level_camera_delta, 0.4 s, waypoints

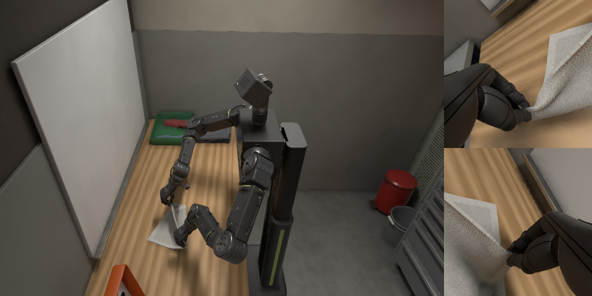R -244 1132 1058, 7 100 4, -87 8 -49, 0, tips 12 33 105, 18 43 106, 3 46 108, -11 39 102, -24 40 92. L -157 1167 857, 8 100 3, 94 -9 34, 0, tips 13 -27 105, 18 -40 105, 3 -39 106, -11 -38 102, -23 -40 92. Base. Camera 1254, 1 59 81, 100 -2 0

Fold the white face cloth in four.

R522491512499505501500t507540474i496476486m501484491r500500500l500501500 L506492503500507501500t505460477i496522487m502512493r500500500l500500500
